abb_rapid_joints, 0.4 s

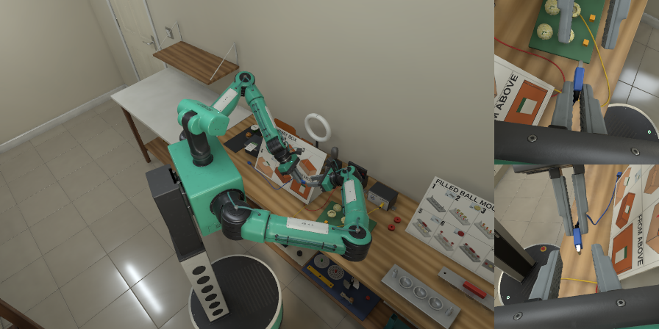R joints 82 39 -96 96 -38 66 -87, 506 -50 1071, -49 70 -53, 82 57 0, 34. L joints 105 31 -119 128 56 -42 -124, 472 4 1053, 30 -48 -83, -84 -54 0, 9. Torso joints 740. Base. Camera -69 -954 2247, 21 69 -69, 91 -40 -12
T_ROB_R: MoveAbsJ [81.8,39.5,-95.8,95.7,-38.1,65.6,-87.0], vmax, fine, tool0;
T_ROB_R: g_MoveTo 34.2;
T_ROB_L: MoveAbsJ [104.6,31.0,-118.6,128.4,55.9,-41.8,-123.6], vmax, fine, tool0;
T_ROB_L: g_MoveTo 8.9;
Set_torso [739.6];
Set_base [0.0,0.0,0.0];

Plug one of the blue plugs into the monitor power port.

T_ROB_R: MoveAbsJ [81.4,38.0,-97.2,97.0,-38.7,61.9,-86.2], vmax, fine, tool0;
T_ROB_R: g_MoveTo 18.7;
T_ROB_L: MoveAbsJ [104.5,30.9,-118.6,128.4,55.7,-41.8,-123.5], vmax, fine, tool0;
T_ROB_L: g_MoveTo 0.0;
Set_torso [740.8];
Set_base [0.2,0.0,0.0];
